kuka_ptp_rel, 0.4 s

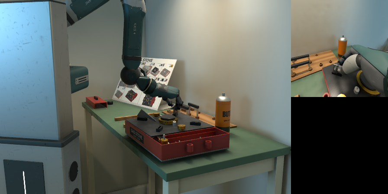R joints 64 45 140 -61 49, 294 -404 111, 61 -21 -77, -20 -97 10, 0, tips 14 39 124, 17 53 126, 3 53 125. Torso joints 728. Base. Camera -909 -541 383, 96 21 -19, 21 -98 -1

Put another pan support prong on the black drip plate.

PTP_REL {A1 0.10, A2 1.09, A3 -0.29, A4 -1.16, A5 -0.20}
SET_thumb({thumb_x -1.3, thumb_y -0.1, thumb_z 0.2})
SET_index({index_x -0.2, index_y -1.4, index_z -0.4})
